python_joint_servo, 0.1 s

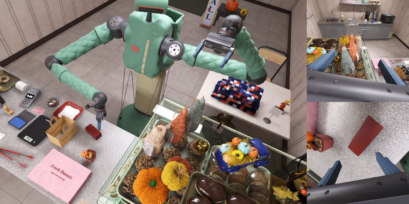R joints 61 37 -83 121 -136 83 136, 652 -21 111, 36 12 -92, -73 -58 -36, 88. L joints 36 93 21 125 -90 74 23, 523 499 840, 93 -13 -35, -19 -97 -16, 110. Torso joints 767. Camera 1230 536 1313, -62 -20 -76, -45 89 12
right.servo_j([1.062, 0.648, -1.445, 2.118, -2.369, 1.442, 2.374])
right.gripper.move(0.088)
left.servo_j([0.631, 1.616, 0.360, 2.180, -1.563, 1.294, 0.394])
left.gripper.move(0.110)
torso.move(0.767)

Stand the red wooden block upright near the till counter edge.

right.servo_j([1.028, 0.666, -1.392, 2.093, -2.295, 1.398, 2.451])
left.servo_j([0.630, 1.618, 0.359, 2.179, -1.562, 1.293, 0.393])
